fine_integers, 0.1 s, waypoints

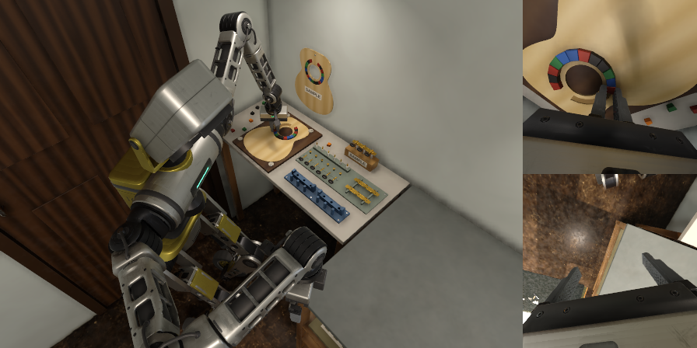R 428 -183 221, 0 0 -100, 0 100 0, 110. L 136 546 20, -4 15 -99, -97 -23 0, 13. Base. Camera 476 -446 950, -26 60 -76, 95 31 -8
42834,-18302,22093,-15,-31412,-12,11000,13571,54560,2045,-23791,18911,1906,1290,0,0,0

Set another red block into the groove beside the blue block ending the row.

42833,-18270,22110,-14,-31412,-4,11000,13523,54544,1995,-23817,18920,1915,2490,-9,-7,-3
